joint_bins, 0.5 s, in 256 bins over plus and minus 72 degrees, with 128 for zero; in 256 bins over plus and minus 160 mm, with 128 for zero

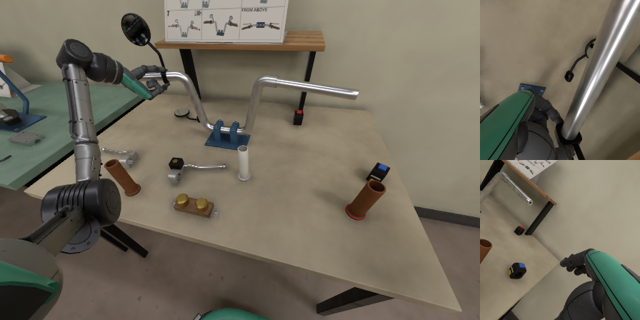R joints 4 30 57 129 -100 89 156, 399 -418 217, 44 16 -88, 83 30 47, 96, tips 15 -12 123, 21 106 124, 4 106 125, -13 107 122, -28 104 102. L joints 57 29 17 79 48 -92 140, 683 418 253, 88 -47 0, -1 -2 100, 19, tips 15 -23 124, 16 -68 125, 7 -45 63, -10 -44 56, -22 -42 51. Torso joints 191. Base. Head 14 34. Camera 168 23 459, 68 20 -71, 24 -97 -5

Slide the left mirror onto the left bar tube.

128 128 128 127 128 128 128 255 128 128 128 128 128 128 128 128 128 128 128 128 128 128 128 128 126 127 130 127 128 130 9 128 128 128 128 128 128 128 128 128 128 128 128 128 128 128 128 128 128 128 128 128
